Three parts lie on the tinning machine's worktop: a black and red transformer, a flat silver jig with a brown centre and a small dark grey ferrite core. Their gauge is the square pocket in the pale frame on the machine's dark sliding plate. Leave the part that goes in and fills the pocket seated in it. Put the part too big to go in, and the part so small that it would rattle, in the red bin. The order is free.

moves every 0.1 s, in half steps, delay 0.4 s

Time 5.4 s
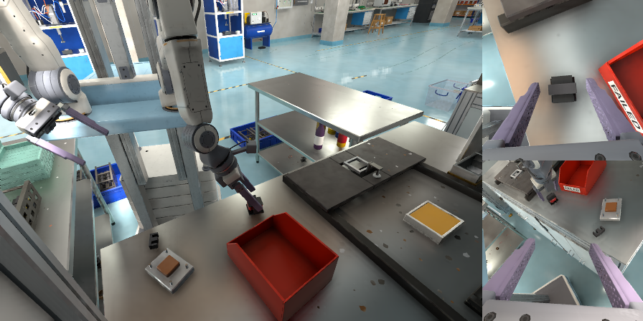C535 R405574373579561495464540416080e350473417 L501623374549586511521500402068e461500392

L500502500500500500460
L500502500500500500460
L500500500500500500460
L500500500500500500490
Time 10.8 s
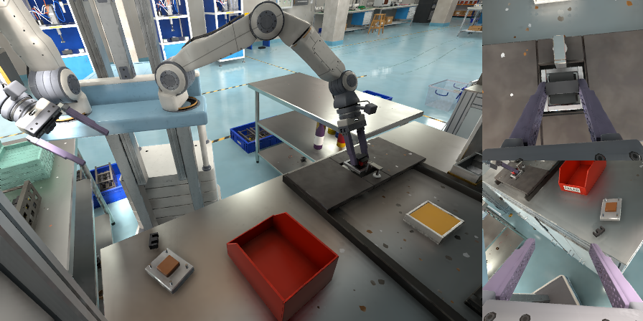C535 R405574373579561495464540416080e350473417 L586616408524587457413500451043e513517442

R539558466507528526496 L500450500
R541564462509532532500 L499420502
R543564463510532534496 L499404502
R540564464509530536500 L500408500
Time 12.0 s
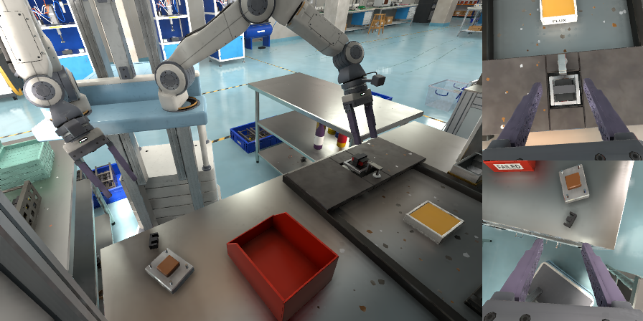C535 R420598359540589476420520444056e371480407 L586596408524587457413500451060e507506443

R549576459478540511500
R542574465480534507500
R532568474483524504500
R517548483490514503500
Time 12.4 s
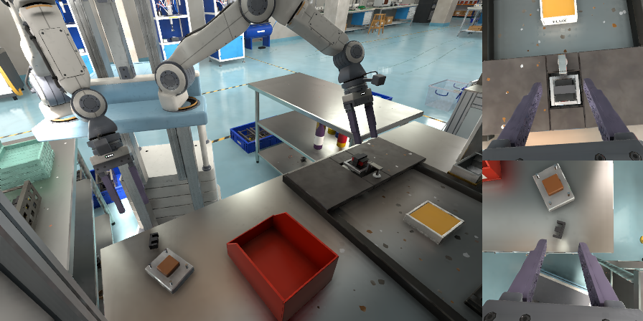C535 R427609353521590463407506463046e386489402 L587596408524587457413500451060e507506443

hold
hold
hold
hold
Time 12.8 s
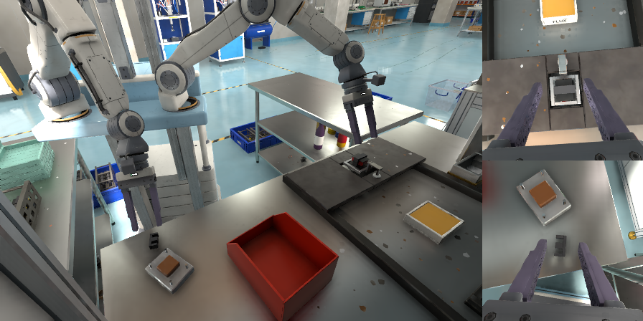C535 R433621348511587452403500478046e398500399 L587596408524587457413500451060e507506443

R500520500500498500500
R499540502500496500500
R500550500
R500546500
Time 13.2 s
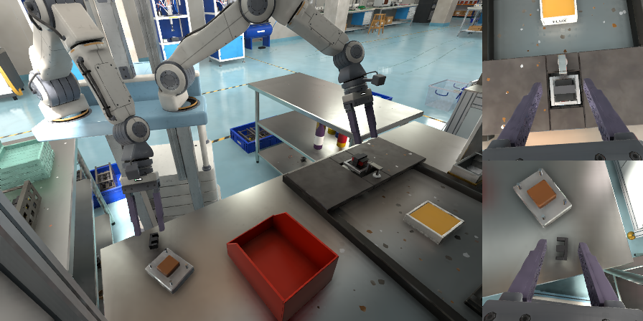C535 R433622348511587451402500478046e399501399 L587596408524587457413500451060e507506443

R500530500
hold
hold
R500502500500500500460
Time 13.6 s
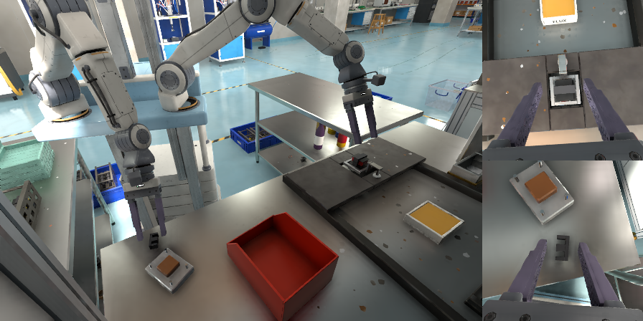C535 R433628348511587451403500477046e402506397 L587596408524587457413500451060e507506443

R500500500500500500460
R500500500500500500460
hold
R500496500
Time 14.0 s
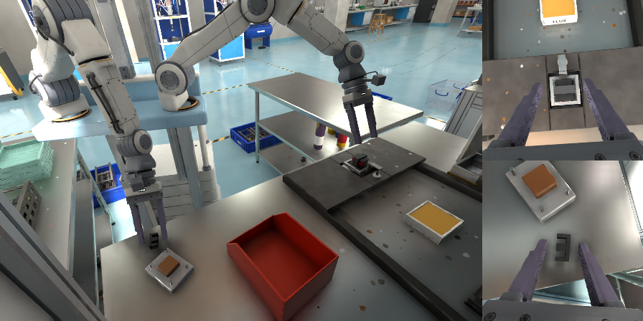C535 R433630348511587451403500477041e403507396 L587596408524587457413500451060e507506443

R500484500
R499468502
R499458502
R497454501
R500466500
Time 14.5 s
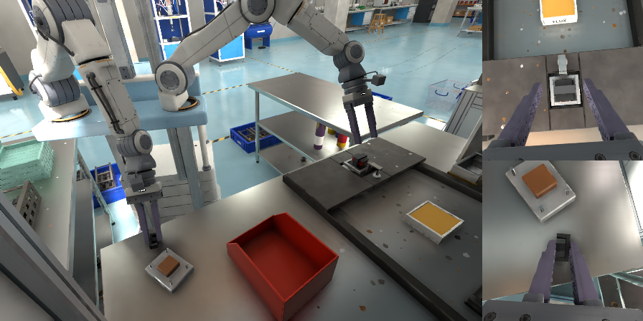C535 R433630348511587451403500477019e402507396 L587596408524587457413500451060e507506443

hold
hold
hold
hold
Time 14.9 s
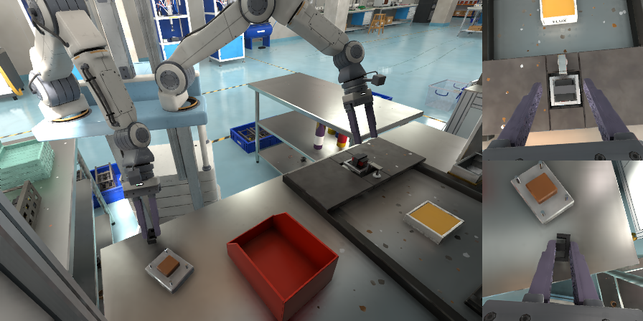C535 R433624348511587451403500477019e399502399 L587596408524587457413500451060e507506443

R519480495498498499500
R543460489496496499500
R571438483496492499500
R592426480496490499500
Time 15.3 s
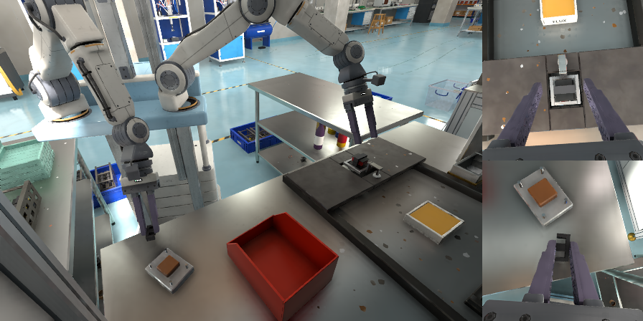C535 R433622348511587452403500477019e399501399 L587596408524587457413500451060e507506443

R606420477496490499500
R617420476496488499500
R622428475497486501500
R628440475501486503500
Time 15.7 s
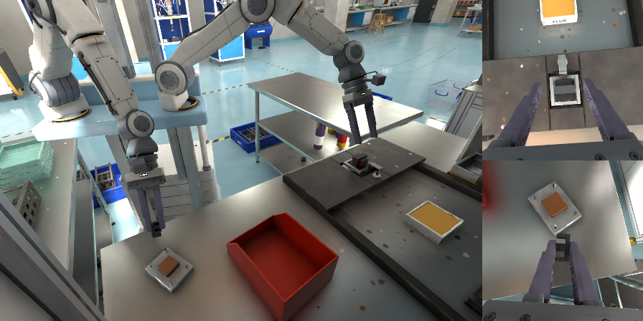C535 R442615345513586450404500474019e399499401 L587596408524587457413500451060e507506443

R633458475503484503500
R634474476503484503500
R630490476504484501500
R625504477503486499500
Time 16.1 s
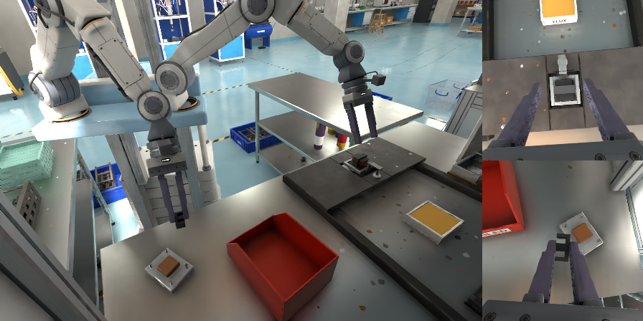C535 R461603341516585450405499468019e403502403 L587596408524587457413500451060e507506443

R617520476500486496500
R608536478497486492500
R579560484
R549582489496492494500
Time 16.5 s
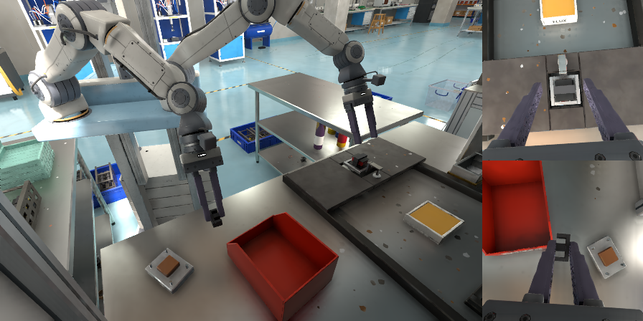C535 R482600337518586453408498460019e412516401 L587596408524587457413500451060e507506443

R524596492
R510600496
R503588497
R501570498
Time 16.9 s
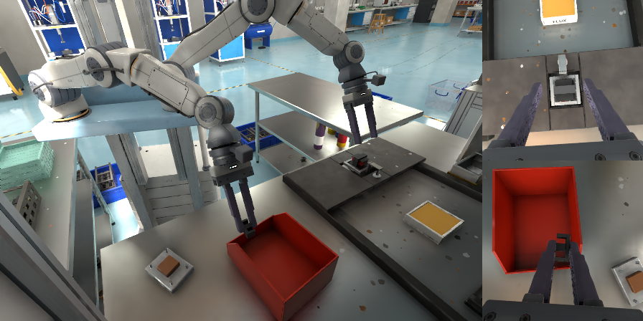C535 R496609335523585453411500455019e419536399 L587596408524587457413500451060e507506443

R500552500
R500540500
hold
hold
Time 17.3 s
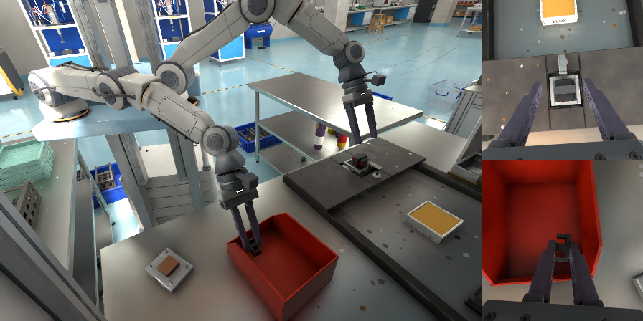C535 R497624334525585453411500454019e420548398 L587596408524587457413500451060e507506443

hold
R500500500
hold
hold
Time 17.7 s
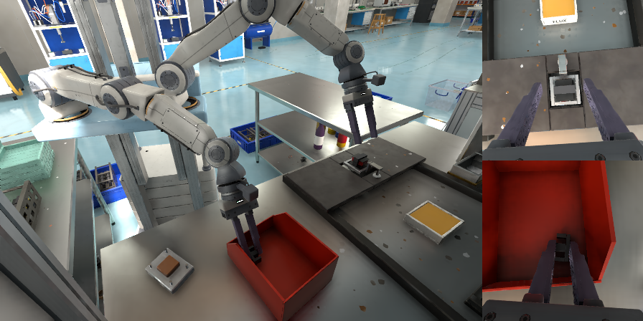C535 R497629334525585453411500454019e420552398 L587596408524587457413500451060e507506443

R500500500500500500510
hold
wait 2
R500486500
R500462500
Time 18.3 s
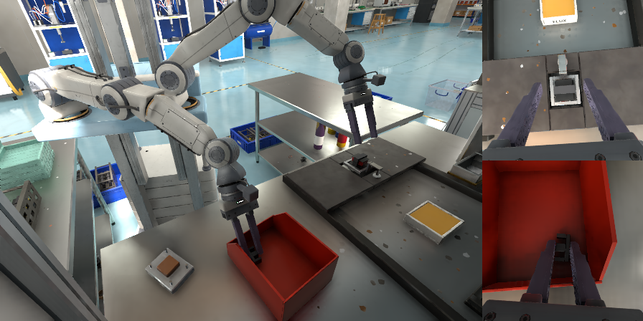C535 R497629334525585453411500454029e420552398 L587596408524587457413500451060e507506443

R500428500
R500400500
R489388500499500502503
R475394499499496502500
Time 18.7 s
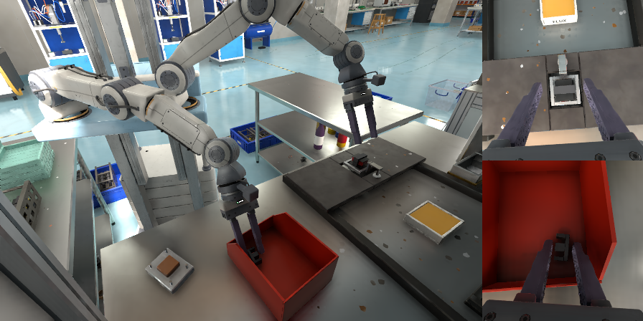C535 R497627334525585453411500454029e420551398 L587596408524587457413500451060e507506443

R457416496499490502505
R441446492497482501500
R428474491494478498505
R416492490493474495500
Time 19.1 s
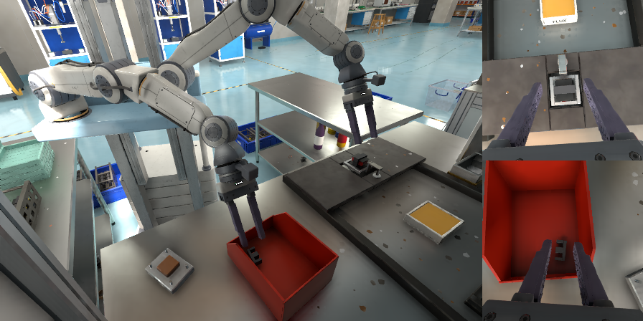C535 R496611334525585453412500453032e419537398 L587596408524587457413500451060e507506443

R402506491495472491506
R390516491496470490500
R379522491496470490505
R374528491496468490500
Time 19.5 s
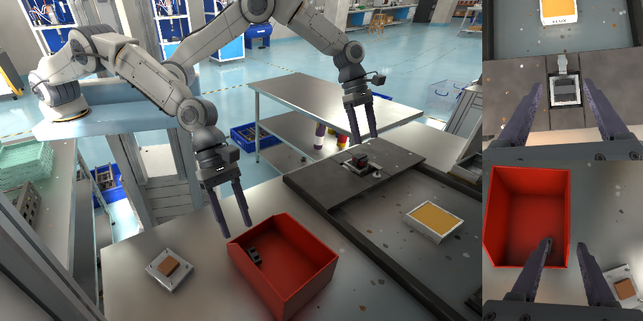C535 R486604332531583453417499444042e411518397 L587596408524587457413500451060e507506443

R376534492493470491508
R381544491490470494500
R398550492490474494500
R423556493491478494500
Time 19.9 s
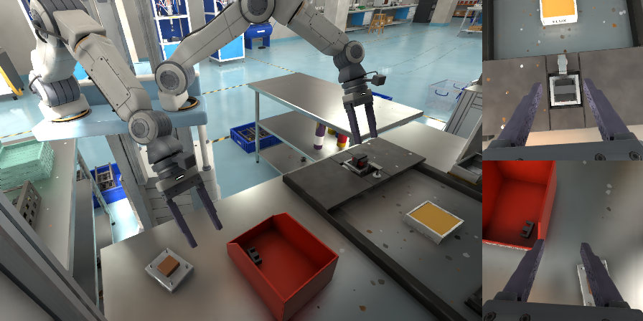C535 R468607330543579457428502431053e399506393 L587596408524587457413500451060e507506443

R453548499495484496500
R476532501
R491514501498496499503
hold
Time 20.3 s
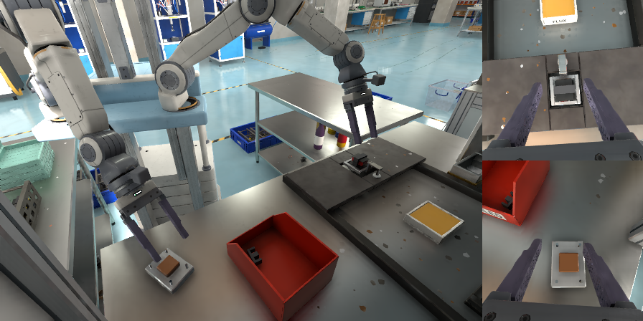C535 R451614328552575460439500421061e391505386 L587596408524587457413500451060e507506443

hold
hold
hold
hold
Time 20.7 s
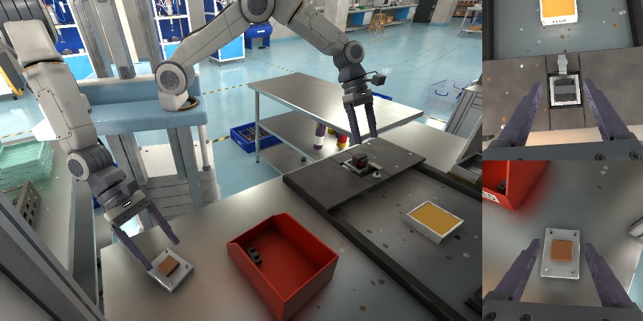C535 R448618328555574461442500418064e390507383 L587596408524587457413500451060e507506443

R503520499
R503538499
R503550499
R501546498
R501530498
hold
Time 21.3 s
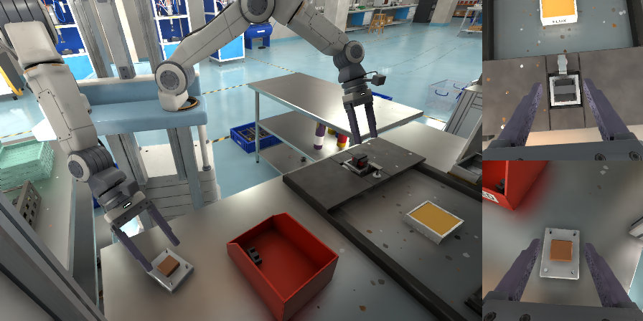C535 R448620328555574461442500418064e391509382 L587596408524587457413500451060e507506443

hold
R499500502500500500460
R500500500500500500460
R500500500500500500460
